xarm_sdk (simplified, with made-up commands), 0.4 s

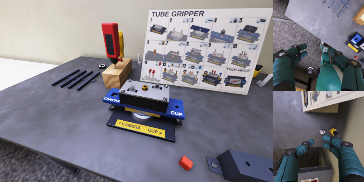R 502 -526 183, 12 -2 -99, 98 -19 12, 22, tips 0 -20 146, 12 19 146, -12 19 146. L 331 328 277, 0 0 -100, 29 -96 0, 62, tips 0 40 146, 12 -39 146, -12 -39 147. Base. Head 0 38. Camera 195 0 235, 79 0 -61, 0 -100 0
right.set_servo_cartesian([501.7, -526.2, 182.6, 173.2, 0.0, 79.1])
right.set_gripper_position(147)
right.move_thumb(0.0, -20.1, 145.6)
right.move_index(11.5, 18.6, 146.2)
right.move_middle(-11.5, 19.2, 146.3)
left.set_servo_cartesian([331.3, 327.8, 276.8, 179.8, 0.3, 17.0])
left.set_gripper_position(417)
left.move_thumb(0.0, 40.2, 145.8)
left.move_index(11.5, -38.9, 146.2)
left.move_middle(-11.5, -38.9, 146.9)
base.move(0.0, 0.0, 0.0)
head.move(-0.1, 37.8)

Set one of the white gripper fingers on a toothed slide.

right.set_servo_cartesian([529.7, -556.9, 126.4, 171.0, 0.4, 74.6])
right.set_gripper_position(145)
right.move_thumb(0.0, -19.8, 144.8)
right.move_index(11.5, 18.7, 146.1)
right.move_middle(-11.5, 19.3, 146.3)
left.set_servo_cartesian([331.3, 327.8, 276.7, 179.8, 0.3, 17.0])
left.set_gripper_position(416)
left.move_thumb(0.0, 40.1, 145.8)
left.move_index(11.5, -39.2, 146.2)
left.move_middle(-11.5, -38.8, 147.0)
base.move(0.0, 0.1, 0.0)
